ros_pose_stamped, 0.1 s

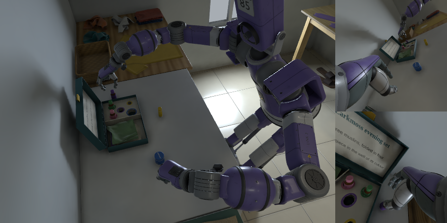R 701 -356 117, 0 0 -100, 99 -14 0, 42, tips 15 18 124, 24 75 125, 6 75 126, -10 40 66. L 555 289 188, 15 -21 -97, -55 79 -26, 13, tips 15 -27 124, 15 -67 126, 6 -44 74, -10 -40 66. Base. Camera 640 713 971, -15 -68 -72, -96 27 -5
right_pose: {position: {x: 0.7015, y: -0.3560, z: 0.1169}, orientation: {x: 0.754, y: 0.657, z: 0.001, w: 0.001}}
right_gripper: {position: 0.0416}
right_thumb: {thumb_x: 0.0152, thumb_y: 0.0181, thumb_z: 0.1242}
right_index: {index_x: 0.0243, index_y: 0.0746, index_z: 0.1254}
right_middle: {middle_x: 0.0063, middle_y: 0.0747, middle_z: 0.1256}
right_ring: {ring_x: -0.0101, ring_y: 0.0401, ring_z: 0.0657}
left_pose: {position: {x: 0.5548, y: 0.2891, z: 0.1883}, orientation: {x: -0.297, y: 0.946, z: -0.126, w: 0.039}}
left_gripper: {position: 0.0134}
left_thumb: {thumb_x: 0.0149, thumb_y: -0.0267, thumb_z: 0.1245}
left_index: {index_x: 0.0154, index_y: -0.0667, index_z: 0.1257}
left_middle: {middle_x: 0.0064, middle_y: -0.0436, middle_z: 0.0743}
left_ring: {ring_x: -0.0098, ring_y: -0.0404, ring_z: 0.0661}
base: {forward: 0.0000, left: 0.0000, turn_left: 0.000}

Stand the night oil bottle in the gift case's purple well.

right_pose: {position: {x: 0.6958, y: -0.3784, z: 0.1101}, orientation: {x: 0.774, y: 0.634, z: 0.001, w: 0.001}}
right_thumb: {thumb_x: 0.0153, thumb_y: 0.0182, thumb_z: 0.1242}
right_index: {index_x: 0.0243, index_y: 0.0747, index_z: 0.1254}
right_middle: {middle_x: 0.0058, middle_y: 0.0746, middle_z: 0.1256}
right_ring: {ring_x: -0.0101, ring_y: 0.0402, ring_z: 0.0658}
left_pose: {position: {x: 0.5546, y: 0.2891, z: 0.1885}, orientation: {x: -0.297, y: 0.946, z: -0.125, w: 0.039}}
left_gripper: {position: 0.0136}
left_thumb: {thumb_x: 0.0151, thumb_y: -0.0265, thumb_z: 0.1238}
left_index: {index_x: 0.0149, index_y: -0.0674, index_z: 0.1257}
left_middle: {middle_x: 0.0063, middle_y: -0.0435, middle_z: 0.0735}
left_ring: {ring_x: -0.0098, ring_y: -0.0396, ring_z: 0.0657}
